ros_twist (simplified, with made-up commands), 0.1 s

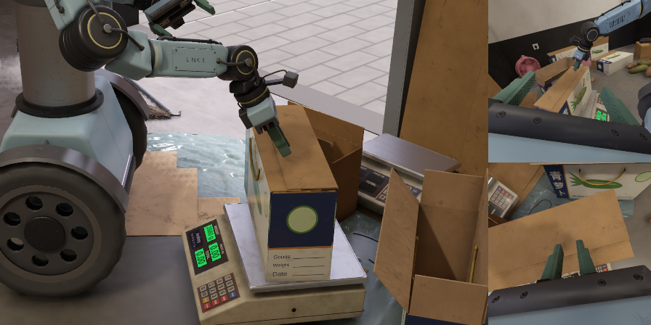R 499 -221 374, 50 1 -86, 4 -100 1, 23. L 289 132 518, 55 -83 -7, -77 -47 -43, 110. Camera 386 -1714 1109, 2 89 -46, 100 -1 3

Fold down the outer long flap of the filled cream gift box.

right_twist: {linear: {x: -0.072, y: -0.002, z: 0.188}, angular: {x: 0.00, y: 0.00, z: 0.00}}
right_gripper: {position: 0.056}
left_twist: {linear: {x: 0.000, y: 0.000, z: 0.000}, angular: {x: 0.00, y: 0.00, z: 0.00}}
left_gripper: {position: 0.110}
